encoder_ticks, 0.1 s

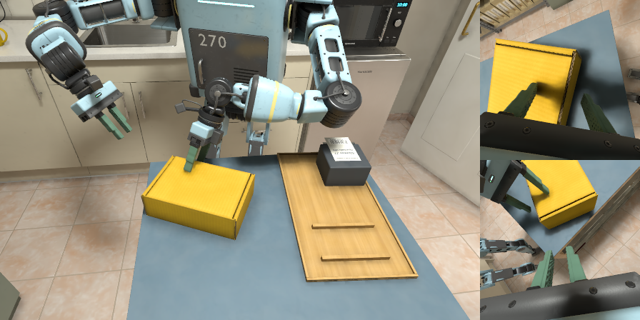R joints 90 53 -85 101 107 -62 -36, 469 -179 155, 3 56 -83, 97 -20 -10, 22. L joints 71 24 -79 109 44 -80 -14, 448 12 74, 38 -24 -89, -91 4 -40, 75. Torso joints 503. Base. Camera 1023 279 612, -74 -18 -64, -26 97 3
3073,2656,1082,3199,3260,1338,1643,22,2861,2319,1155,3293,2546,1138,1891,75,503,0,0,2048

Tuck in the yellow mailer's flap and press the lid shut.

3075,2657,1083,3199,3260,1337,1642,23,2859,2316,1155,3280,2563,1140,1883,74,502,0,0,2048
